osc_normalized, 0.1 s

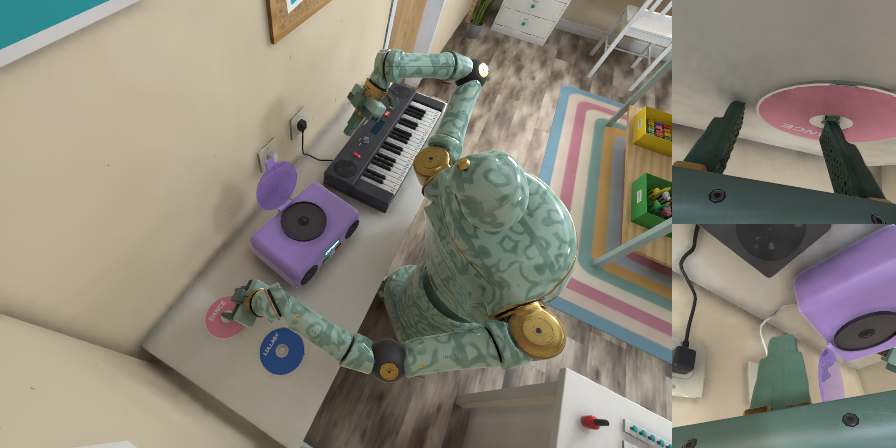R 361 -427 993, 51 14 -85, -26 96 0, 0. L 791 -64 776, 56 -39 -73, 57 82 1, 63. Camera 643 257 1640, -20 -49 -85, -96 28 6

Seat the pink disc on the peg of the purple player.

[0.000, 0.000, 0.000, 0.000, 0.000, 0.000, 1.00, 0.000, -0.001, 0.000, 0.000, 0.000, 0.000, -0.15]
